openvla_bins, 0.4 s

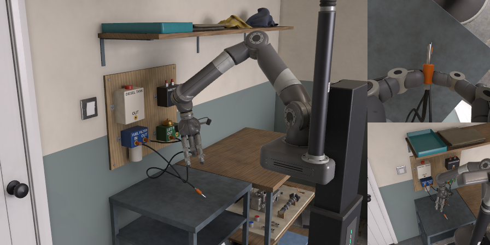R 52 145 1735, 21 95 24, -4 25 -97, 9, tips 0 -18 156, 30 105 171, 0 14 160, -30 95 176. Camera 1600, -1 -97 -26

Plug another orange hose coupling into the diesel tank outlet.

114 82 98 128 65 133 0 128 130 127 128 124 131 128 127 128 128 128 128
